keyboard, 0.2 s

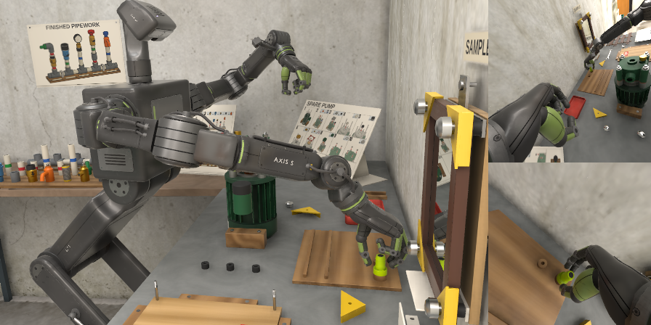R 260 437 827, 0 100 0, 100 0 -10, 32, tips 15 23 124, 24 70 125, 6 70 125, -10 40 66, -22 39 59. L 144 150 1369, -9 97 -24, -57 15 81, 8, tips 18 -30 106, 18 -64 108, 6 -44 74, -10 -40 66, -22 -39 60. Base. Camera 487, -1 25 97, 100 5 0

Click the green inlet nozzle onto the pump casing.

R> f3
